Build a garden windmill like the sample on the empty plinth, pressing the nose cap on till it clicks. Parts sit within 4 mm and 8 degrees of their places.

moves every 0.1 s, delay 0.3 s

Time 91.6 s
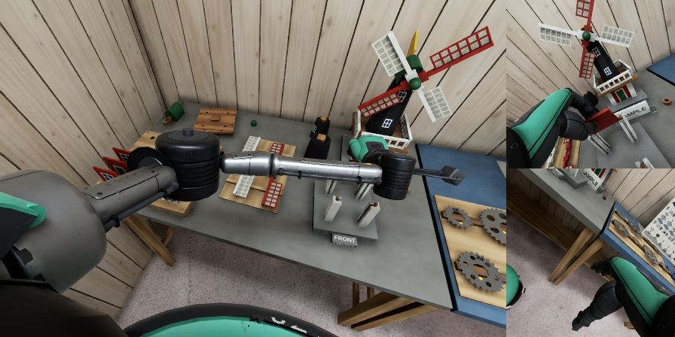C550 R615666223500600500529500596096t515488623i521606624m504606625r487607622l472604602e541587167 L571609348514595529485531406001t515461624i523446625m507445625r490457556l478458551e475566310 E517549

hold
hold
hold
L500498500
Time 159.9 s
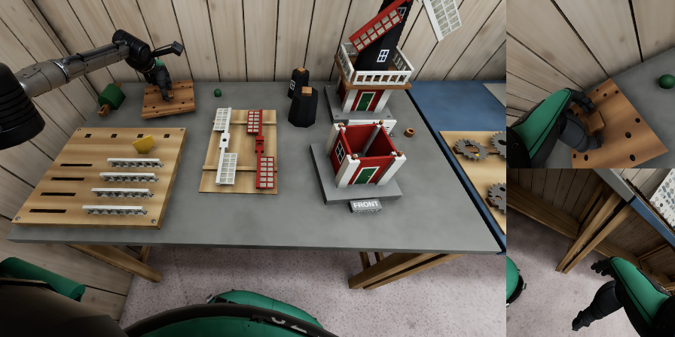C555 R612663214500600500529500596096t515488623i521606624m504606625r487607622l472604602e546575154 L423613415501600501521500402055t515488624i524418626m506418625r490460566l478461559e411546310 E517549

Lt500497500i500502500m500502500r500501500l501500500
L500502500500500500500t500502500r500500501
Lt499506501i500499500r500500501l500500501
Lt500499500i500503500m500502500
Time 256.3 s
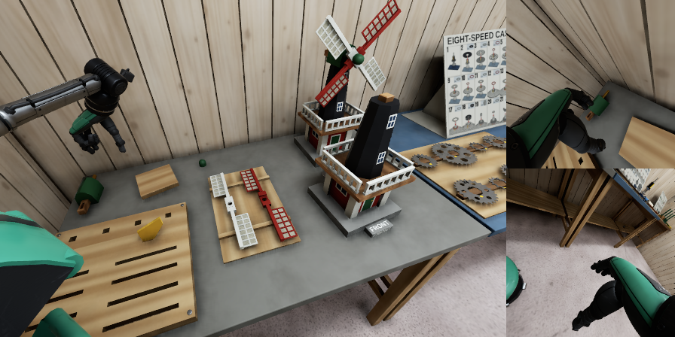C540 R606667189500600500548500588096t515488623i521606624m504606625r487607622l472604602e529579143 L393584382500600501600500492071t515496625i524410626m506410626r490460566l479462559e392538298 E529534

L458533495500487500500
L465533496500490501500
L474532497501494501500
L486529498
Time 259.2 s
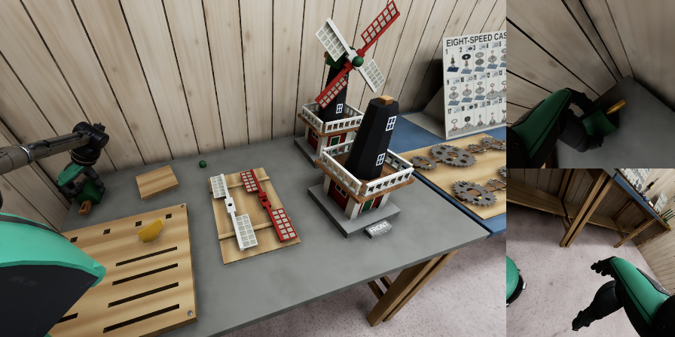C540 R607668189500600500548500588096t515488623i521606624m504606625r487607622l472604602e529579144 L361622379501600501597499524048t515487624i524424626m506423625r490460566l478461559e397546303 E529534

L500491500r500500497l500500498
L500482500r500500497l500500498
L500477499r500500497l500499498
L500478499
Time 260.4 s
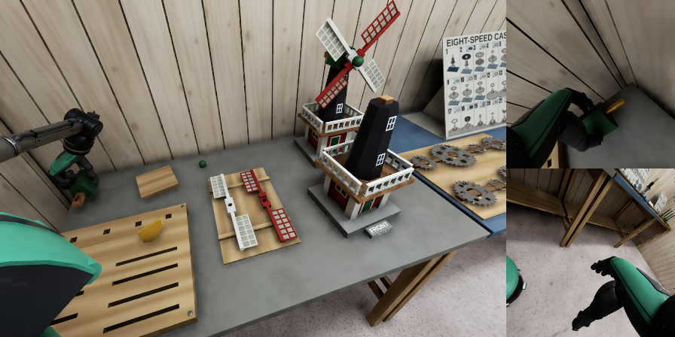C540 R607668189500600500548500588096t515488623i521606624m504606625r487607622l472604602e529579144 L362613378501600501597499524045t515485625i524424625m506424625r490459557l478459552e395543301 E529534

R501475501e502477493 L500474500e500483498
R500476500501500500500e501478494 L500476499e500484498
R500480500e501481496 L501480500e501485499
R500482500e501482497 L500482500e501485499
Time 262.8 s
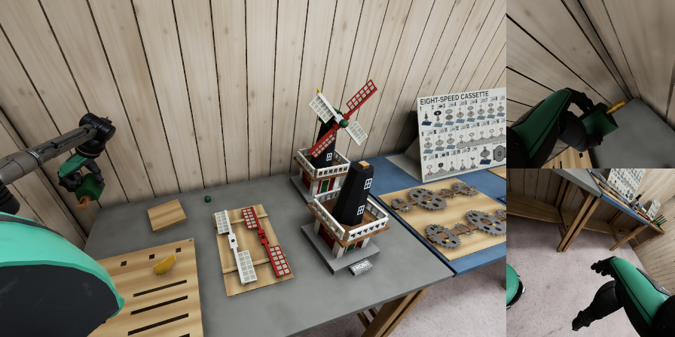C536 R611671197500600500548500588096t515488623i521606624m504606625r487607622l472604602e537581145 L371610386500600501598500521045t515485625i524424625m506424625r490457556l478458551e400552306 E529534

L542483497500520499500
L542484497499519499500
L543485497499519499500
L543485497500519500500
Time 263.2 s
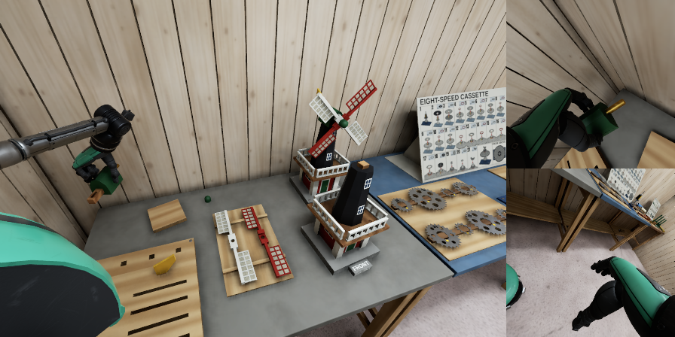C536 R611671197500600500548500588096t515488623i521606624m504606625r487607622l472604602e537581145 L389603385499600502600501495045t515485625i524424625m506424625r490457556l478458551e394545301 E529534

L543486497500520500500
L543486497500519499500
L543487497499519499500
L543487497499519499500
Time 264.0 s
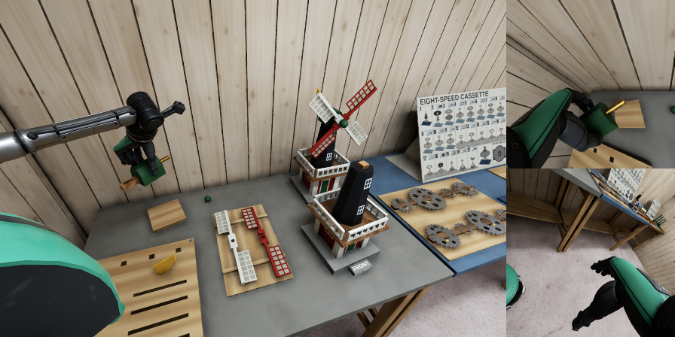C536 R611671197500600500548500588096t515488623i521606624m504606625r487607622l472604602e537581145 L425591382500600500582500443045t515485625i524424625m506424625r490457556l478458551e393541300 E529534

L543489497500519500500
L543488497500519500500
L543489497500519500500
L544489497500520499500e513509512
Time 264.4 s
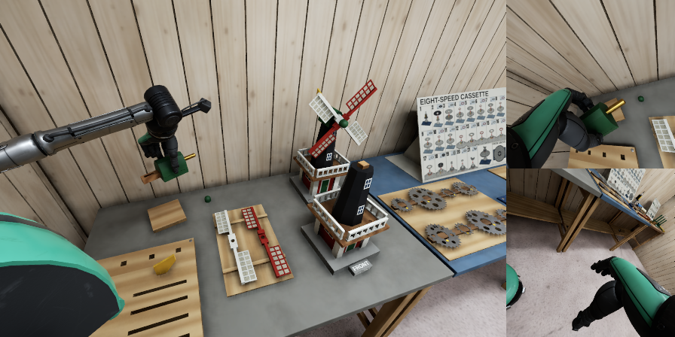C536 R611671197500600500548500588096t515488623i521606624m504606625r487607622l472604602e537581145 L443587381500600501563500422045t516485625i524424625m506424625r490457556l478458551e395546303 E529534

L544489497500520499500
L543489497500519500500
L543490497500519500500
L543490497500519499500
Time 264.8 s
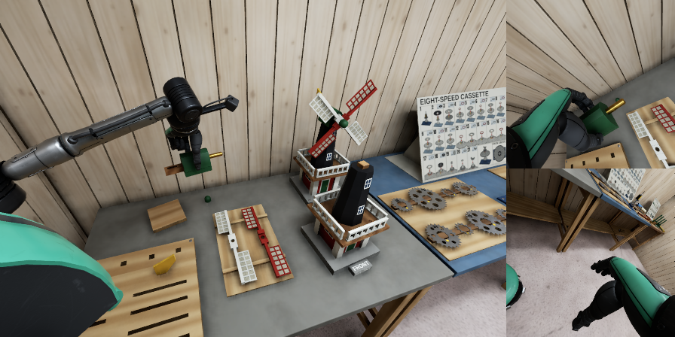C536 R611670197500600500548500588096t515488623i521606624m504606625r487607622l472604602e537581145 L462582380500600501538500407045t516485625i524424625m506424625r490457556l478458551e401551308 E529534

L544490497500519499500
L544491496500519500500
L543491496500519500500
L543491497500519499500
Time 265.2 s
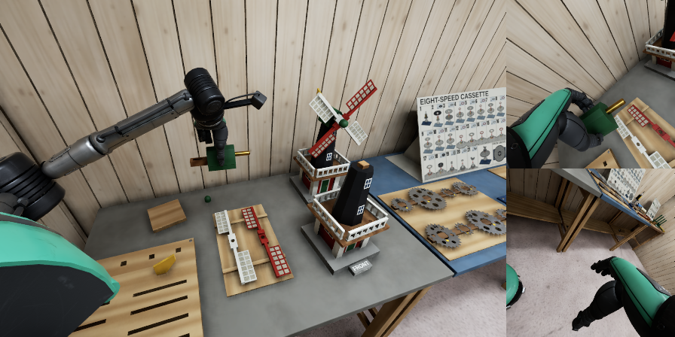C536 R611670197500600500548500588096t515488623i521606624m504606625r487607622l472604602e537581145 L480578379500600500511500401045t516485625i524424625m506424625r490457556l478458551e409556314 E529534

L544490497500519499500
L544490497501519500500
L543491497501519500500
L544492496500519499500e527497510
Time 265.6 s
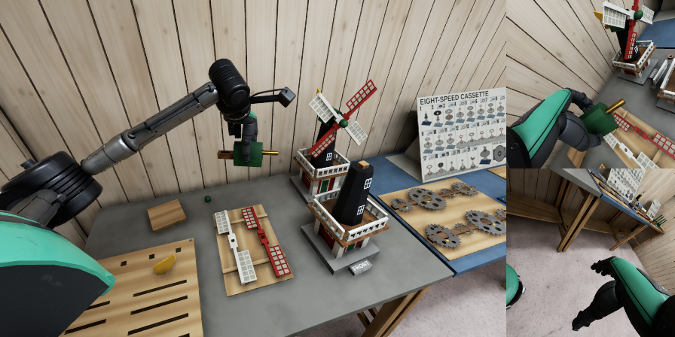C536 R611670197500600500548500588096t515488623i521606624m504606625r487607622l472604602e537581145 L499574377500600500483500401045t516485625i524424625m506424625r490457556l478458551e420559320 E529534

L544492496500519499500
L544492497500519499500
L544492497500519499500
L543492497501519500500t501473494
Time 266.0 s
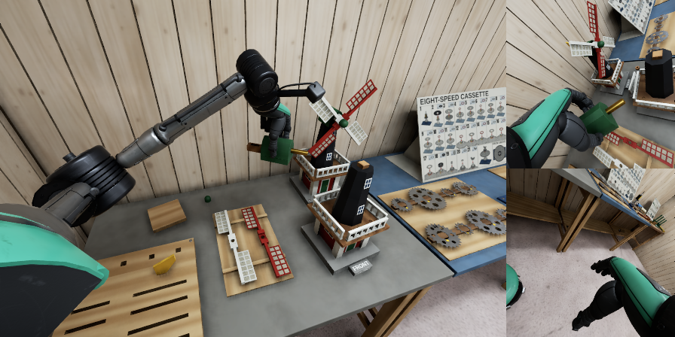C536 R611670197500600500548500588096t515488623i521606624m504606625r487607622l472604602e537581145 L517571376500600500456500410045t516485625i524424625m506424625r490457556l478458551e433559325 E529534

L544493496501519500500
L544494496500519499500
L544495497500519499500
L544495497500519499500
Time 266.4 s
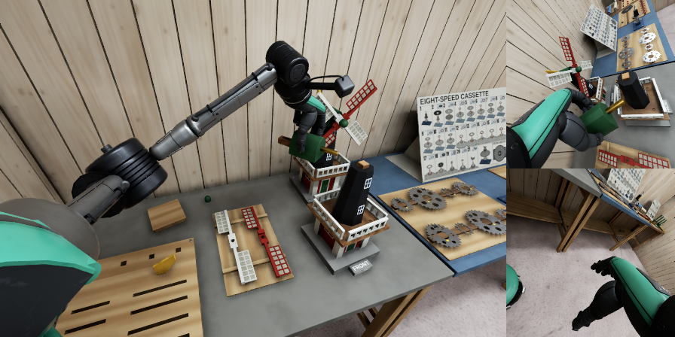C536 R611670197500600500548500588096t515488623i521606624m504606625r487607622l472604602e537581145 L536567375500600501433500426045t516485625i524424625m506424625r490457556l478458551e447557328 E529534

L545497497500518499500
L545499497501517499500
L539504497501512500500
L530508497500507500500
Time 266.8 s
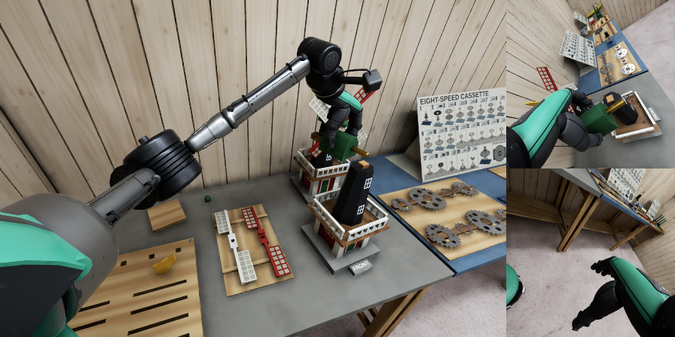C536 R611670197500600500548500588096t515488623i521606624m504606625r487607622l472604602e537581145 L555565373500600500415500447045t515485625i524424625m506424625r490457556l478458551e463553328 E529534

L517513499
L507514500
L500510501
L500502500501500499500
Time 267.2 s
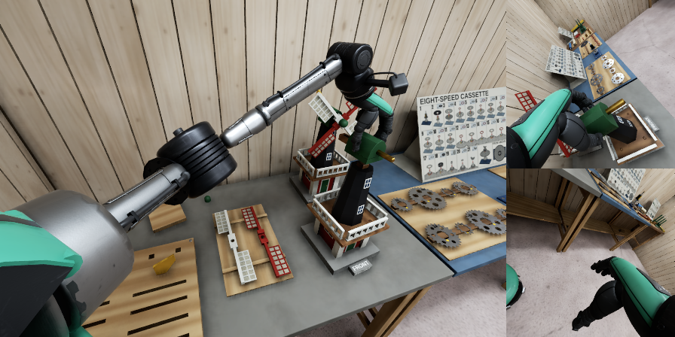C536 R611670197500600500548500588096t515488623i521606624m504606625r487607622l472604602e536581145 L570568372500600500408500462045t515485625i524424625m506424625r490457556l478458551e478549325 E529534

Lm500514495
hold
hold
L500501499501500501500
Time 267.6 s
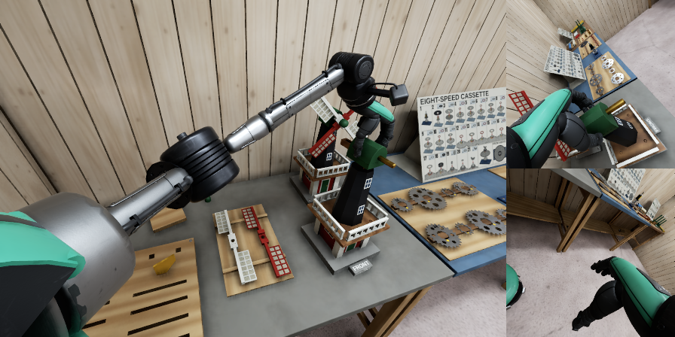C536 R611670197500600500548500588096t515488623i521606624m504606625r487607622l472604602e537581144 L571571372501600501408501462045t515485625i524424625m506424625r490457556l478458551e479551324 E529534

L500502499502501501500
L500502499
L499502499
L499503500
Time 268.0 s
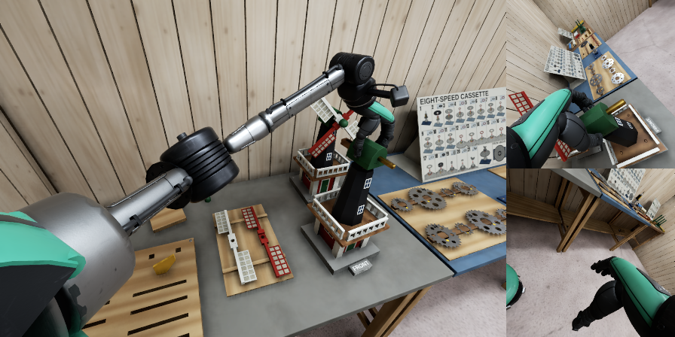C536 R611670197500600500548500588096t515488623i521606624m504606625r487607622l472604602e537581145 L571572372500600502408501462045t515485625i524424625m506425625r490457556l478458551e479551324 E529534

L500503500
L500504500
L500504500
L500503500
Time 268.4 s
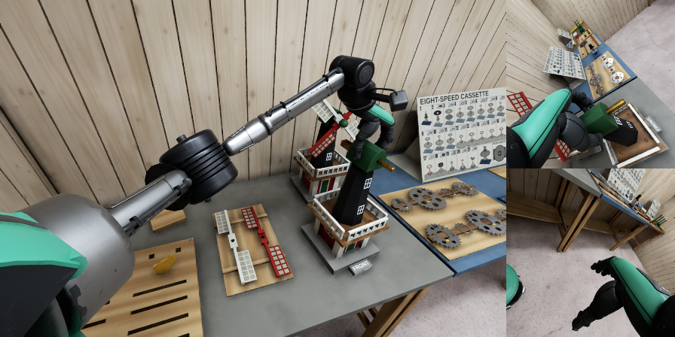C536 R611670197500600500548500588096t515488623i521606624m504606625r487607622l472604602e537581145 L571573372500600503407501462045t515485625i524424625m506425625r490457556l478458551e478552324 E529534

hold
hold
hold
L500502500
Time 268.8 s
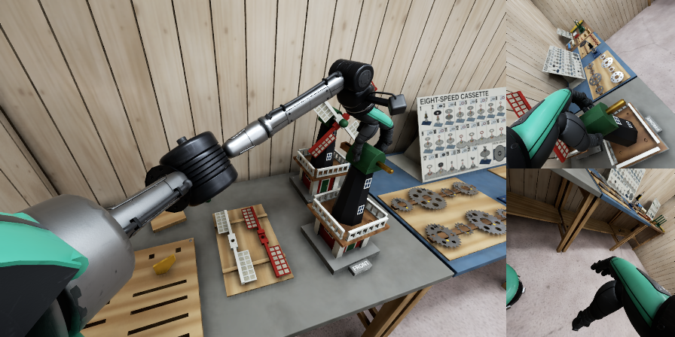C536 R611670197500600500548500588096t515488623i521606624m504606625r487607622l472604602e537581145 L571574372500600503407501462045t515485625i524424625m506425625r490457556l478458551e478552324 E529534

L500505500t501479496i498510498m500511497
Lt500493499i499503499m500504499
Lt500501500i500499500m500499500
Lt500501500i501499500
Lt500501500i501498500m500498500
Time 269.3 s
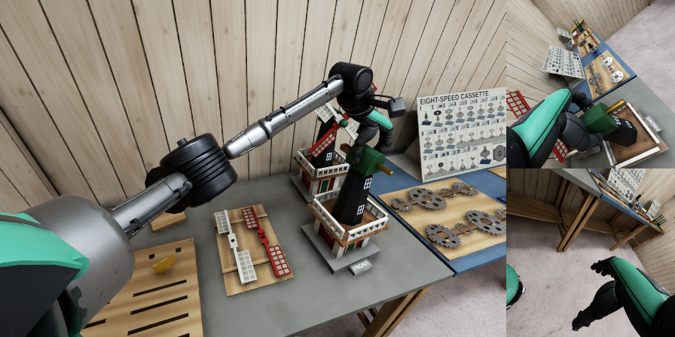C536 R611670197500600500548500588096t515488623i521606624m504606625r487607622l472604602e537581145 L571576372500600503407501462046t515485625i524424625m507425625r490457556l478458551e478553324 E529534

Lt500502500i500498500m500498500
Lt500505500i500494500m500494500r500501501l500501501
Lt500507500i500492500m500492500r500500503
Lt500504500i500493500r500501505l501502505
Lr500503505l501501504
L499498500t500501500i499498500m500497501r500502505
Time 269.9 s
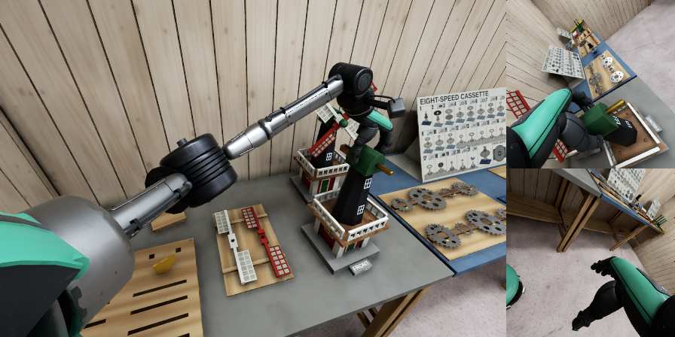C536 R611670197500600500548500588096t515488623i521606624m504606625r487607622l472604602e537581145 L571576372500600503407501462054t515489625i524420625m507421625r490457556l478459551e478553324 E529534

L499489500r500500503l501501503
L500479499t500497500i500503500m500503500r500500504l501501504
L501473499t500491500i500509500m500510500
L500471499t500489500i500512500m500512500e504482501
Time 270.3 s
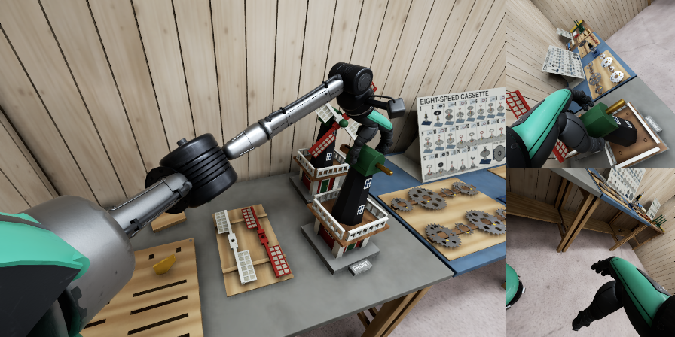C536 R611670197500600500548500588096t515488623i521606624m504606625r487607622l472604602e537581145 L571576372500600503407501462065t515494625i524413625m507414625r490460562l478460555e478553324 E529534

L497471498t500489500i500512500m500512500e502483502
L493473497501502500500t500490500i500512500m500513500e496487503
L484480495501504500500t500490500i500512500m500512500
L473487494502506500500t500490500i500505500m500506500
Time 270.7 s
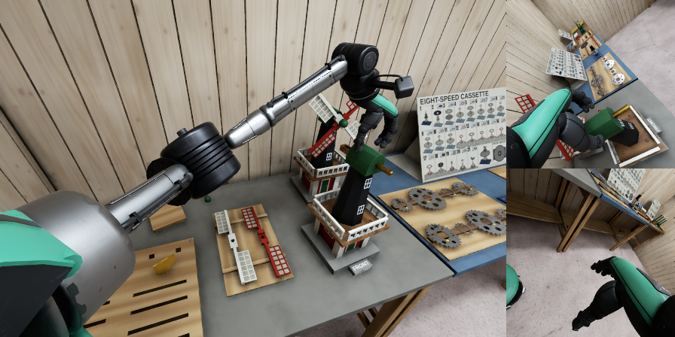C536 R611670197500600500548500588096t515488623i521606624m504606625r487607622l472604602e537581145 L571566371500600503407501462050t515487625i524421625m507421626r490460566l479461559e479548324 E529534

L461497491502510499500t500500499
L452505489503514498500t500494498i500505499m499505498r500500499
L448512488503515498500t500498500i500503500m500502500r499500500
L448516488503516499500m500501500r500500501
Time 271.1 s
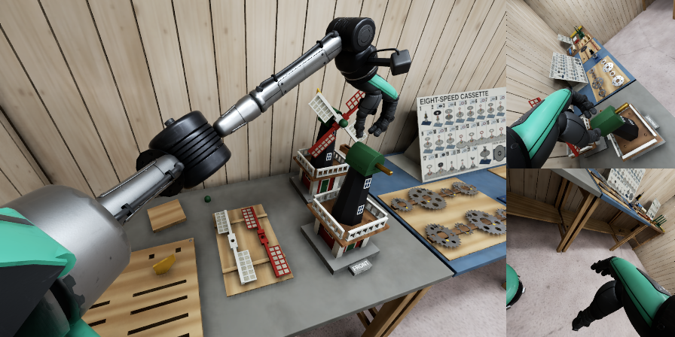C536 R611670197500600500548500588096t515488623i521606624m504606625r487607622l472604602e536581145 L564557370500600505406502467025t515475625i524435625m507435626r490460566l479461559e474546327 E529534

L448520488503517499500t500498501r500500501
L449522488503517499500t500492498i499504499m500504499r500500499l500499499
L450523489503517498500t500498500i500499500m500499500r500500499l500499500
L450524489503517498500i500499500m500499500
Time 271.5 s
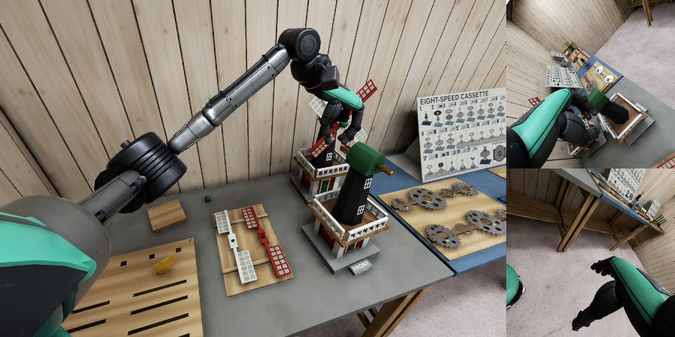C536 R611670197500600500548500588096t515488623i521606624m504606625r487607622l472604602e537581145 L544561365505599510401506487019t515471624i524437625m506438625r490460566l479461559e453556328 E529534

L450525489503516499500t500503501r500500501l500500501
L450526489503516499500
L451526489503517499500e452498475
L452527489504517498500
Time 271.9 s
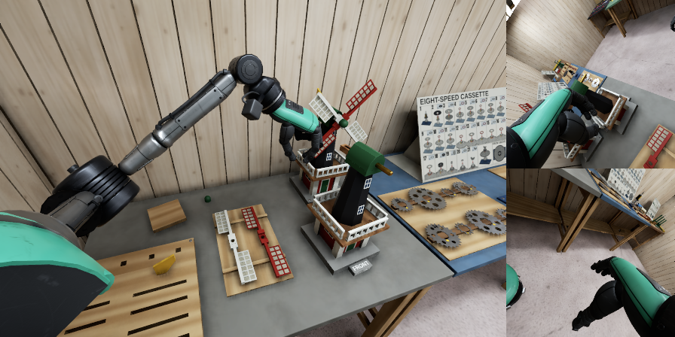C536 R611670197500600500548500588096t515488623i521606624m504606625r487607622l472604602e537581145 L523570360511598515401509512016t515468624i524437625m506437625r490460566l479461559e431564323 E529534

L452527490504517498500
L451529490503517499500
L451529490503516499500
L452530490503516499500
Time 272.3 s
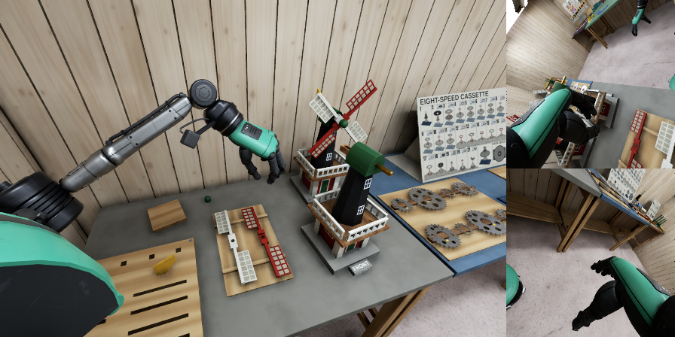C536 R611670197500600500548500588096t515488623i521606624m504606625r487607622l472604602e537581145 L503581356517597518407510535017t515469624i524437625m506437625r490460566l479461560e411564312 E529534

L453530489503517498500e474447482
L454531489503517498500e484428489
L455531490504516498500e495435494
L455530491504516498500e500461496
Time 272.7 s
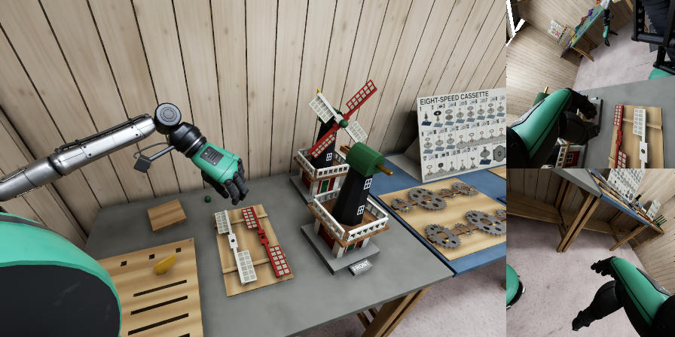C536 R611671197500600500548500588096t515488623i521606624m504606625r487607622l472604602e537581145 L483593352523595519418509556017t515469624i524437625m506437625r490460566l479461560e396555301 E529534

L454531491504516498500
L454532490504517499500
L455533491504517499500
L457535491504516499500
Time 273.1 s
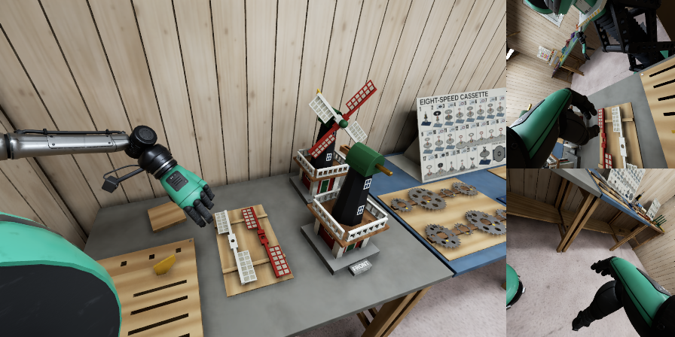C536 R611671197500600500548500588096t515488623i521606624m504606625r487607622l472604602e537581145 L464606348530593519433506574017t515469624i524437625m506437625r490460566l479461560e391530298 E529534

L458536491504516499500
L461537492503515499500
L469535494502512499500
L478533496502508500500
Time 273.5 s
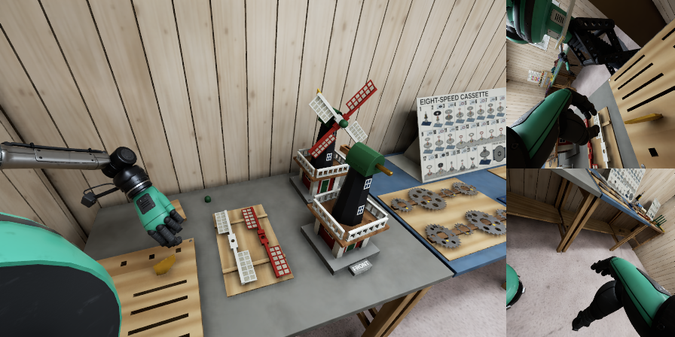C536 R611671197500600500548500588096t515488623i521606624m504606625r487607622l472604602e537581145 L446620344537591517453502588017t515469624i524437625m506437625r490460566l479461560e391530297 E529534

L490530498
L501526501
L507521502
L507517503
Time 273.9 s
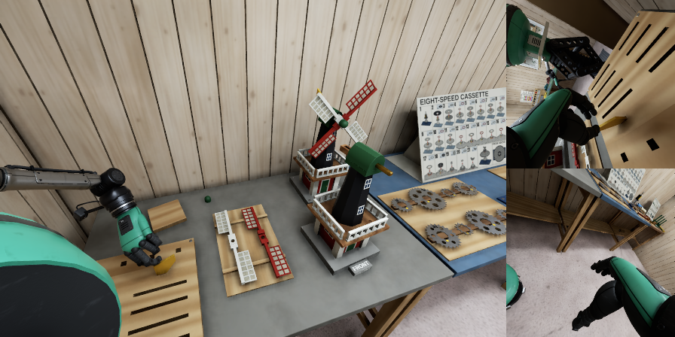C536 R611671197500600500548500588096t515488623i521606624m504606625r487607622l472604602e537581145 L433633341541590514468500595017t515469624i524437625m506437625r490460566l479461560e391539297 E529534

L505510502
hold
hold
hold
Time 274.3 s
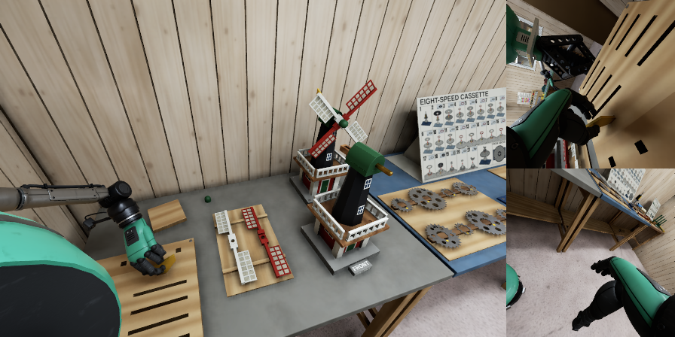C536 R611671197500600500548500588096t515488623i521606624m504606625r487607622l472604602e537581145 L433644342541590514470499595017t515469624i524437625m506437625r490460566l479461560e392550297 E529534

L501503501
L502507502501501500500t500497500i500502500m500502500
L502505502t500494500i500504500m500505500
Li500505500
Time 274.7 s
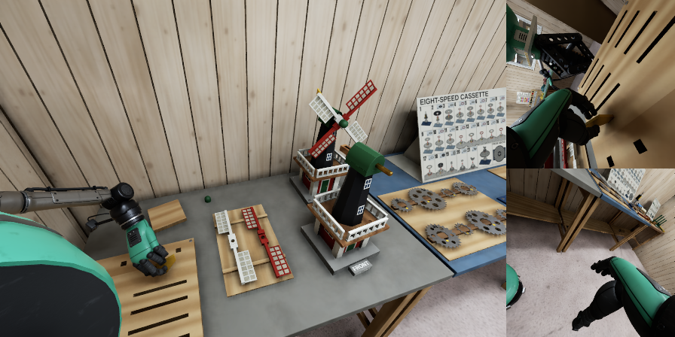C536 R611671197500600500548500588096t515488623i521606624m504606625r487607622l472604602e537581145 L434645342540590514470499595017t515469624i524437625m506437625r490460566l479461560e392551297 E529534

Lt500495500i500505500m500505500
L500500500t500495500i500505500m500505500
Li500505500m500505500
Lt499500500m500501500
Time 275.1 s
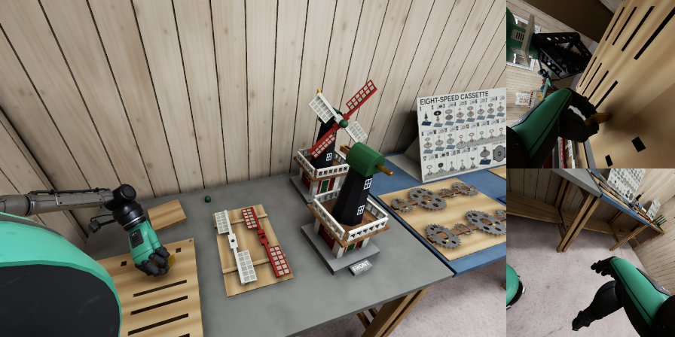C536 R611671197500600500548500588096t515488623i521606624m504606625r487607622l472604602e537581145 L435647343541590514471498596008t515464624i524441625m506441625r490460566l479461560e392553297 E529534

Lt500494498i499502499m500502499r500500499
Lt501488496i499504498m499504498r500500497l500500497
Lt502483494i499505498m499506497l501500497
L500499500t502485494i499506497r500500497
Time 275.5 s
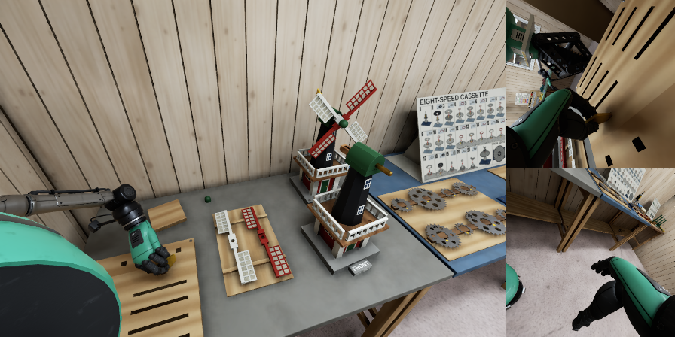C536 R611671197500600500548500588096t515488623i521606624m504606625r487607622l472604602e537581145 L435647343541590514471498596004t515464625i524445626m507444626r490460566l479461560e392553297 E529534

L500492500i498507497m500508496r500500497l501499498
L501484500t502486495i498508497l501500498
L504477501500499500500r500500497l500500498
L510472504499498500500m499507497r500500497l500500498
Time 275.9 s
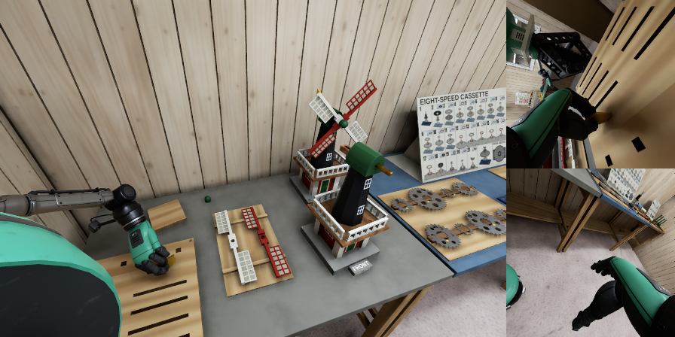C536 R611671197500600500548500588096t515488623i521606624m504606625r487607622l472604602e537581145 L435647343541590514471498596001t515461624i524444625m506444625r490460563l479461557e392553297 E529534

L520466507499494500500
L530462511499489500500r500499497l500499498
L536461513498485501500
L538461514497484501500
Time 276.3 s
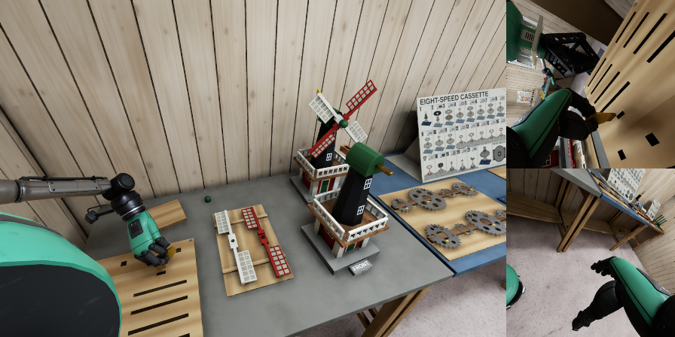C536 R611671197500600500548500588096t515488623i521606624m504606625r487607622l472604602e537581145 L437636344540590515468499595001t515461624i523445625m507445625r490460560l479460554e391546297 E529534

L540462514498483500500r500499499l500499498
L540463515498483500500
L541464515498483500500
L542465515498483500500r499499499
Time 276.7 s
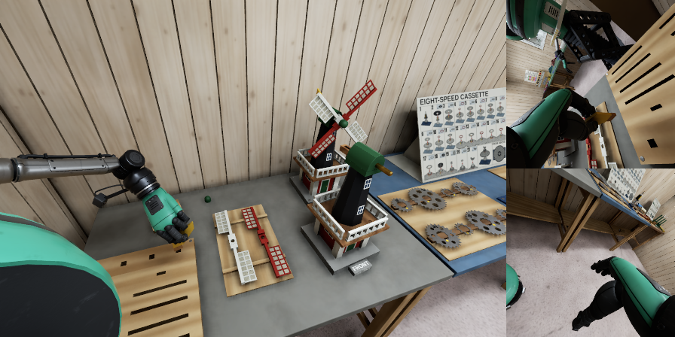C536 R611671197500600500548500588096t515488623i521606624m504606625r487607622l472604602e537581145 L452620349535591520449501586001t515461624i523445625m506445625r490459557l478459552e391539298 E529534

L543465515498483500500
L543465516499483501500e511537509
L543466516499483501500e518538514
L543467516498483500500
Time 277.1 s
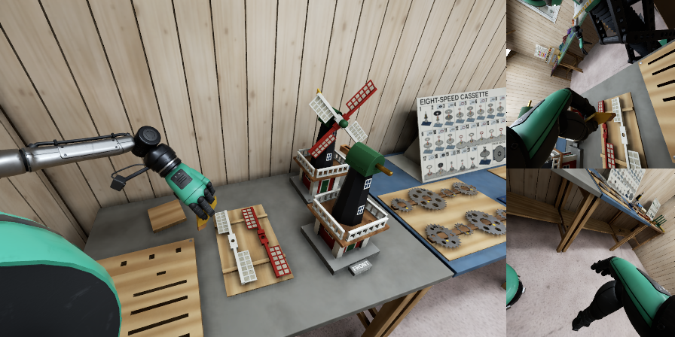C536 R611671197500600500548500588096t515488623i521606624m504606625r487607622l472604602e537581145 L470605356529592525429503570001t515461624i523445625m506445625r490458556l478458551e392542299 E529534

L544467516498483500500
L544468516498482501500
L544468516498482501500
L545469516498483501500
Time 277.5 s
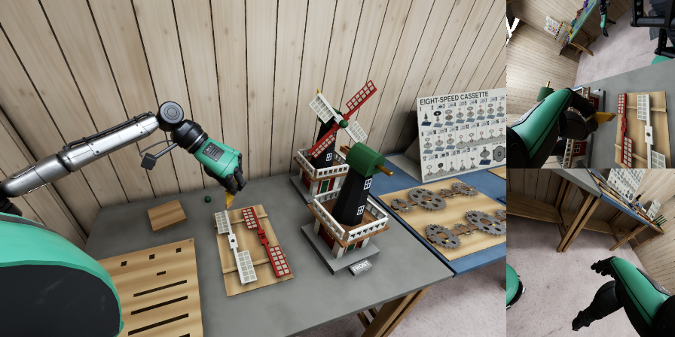C536 R611671197500600500548500588096t515488623i521606624m504606625r487607622l472604602e537581145 L485592361523593528416504554001t515461624i523445625m506445625r490458556l478458551e399557304 E529534

L545470517499483501500
L545470517499483500500
L545471517499483500500
L546472517499483501500
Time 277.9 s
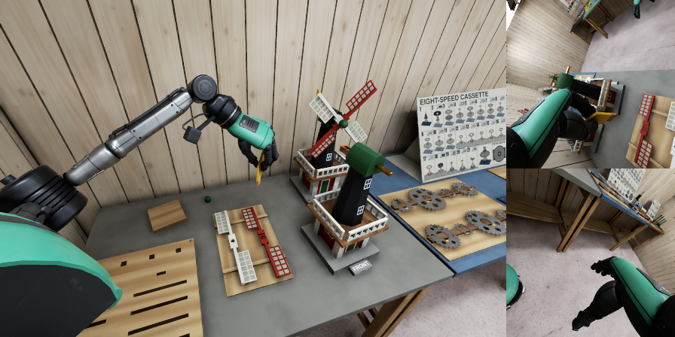C536 R611671197500600500548500588096t515488623i521606624m504606625r487607622l472604602e537581145 L506577369513595529404504528001t515461624i523445625m506445625r490458556l478458551e415563316 E529534

L547474517499483501500
L547475518499483501500
L547476519498483501500
L548478519498483501500
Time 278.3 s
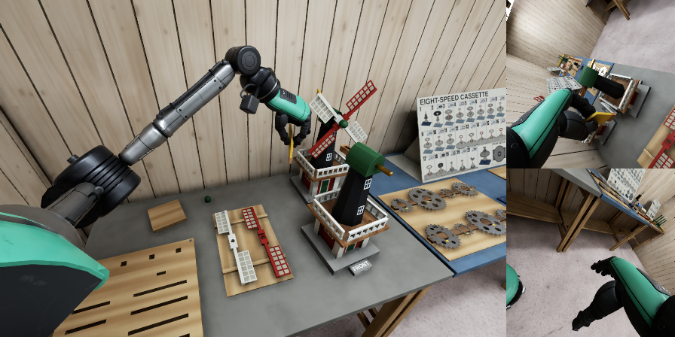C536 R611671197500600500548500588096t515488623i521606624m504606625r487607622l472604602e537581145 L525565376505596529400504504001t515461624i523445625m506445625r490458556l478458551e435559325 E529534

L549482519499483501500
L547487518500484501500
L540496516500487501500
L531506513500491500500
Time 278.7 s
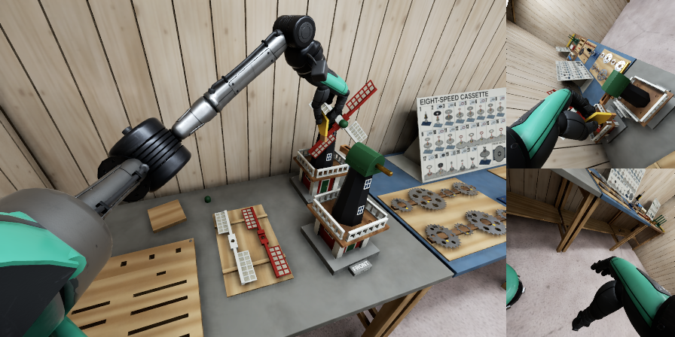C536 R611671197500600500548500588096t515488623i521606624m504606625r487607622l472604602e537581145 L543555383498597526402502483001t515461624i523445625m506445625r490458556l478458551e458549329 E529534

L519517509501495500500
L509523506501498500500
L503525504500499500500
L500521503
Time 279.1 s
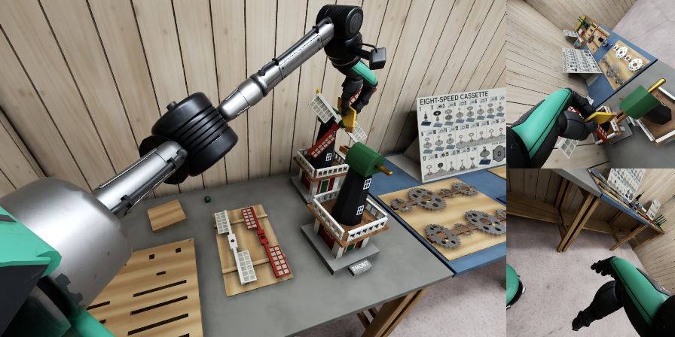C536 R611671197500600500548500588096t515488623i521606624m504606625r487607622l472604602e537581145 L561553389492597523407501464001t515461624i523445625m506445625r490458556l478458551e478538325 E529534

L499513501
hold
hold
hold
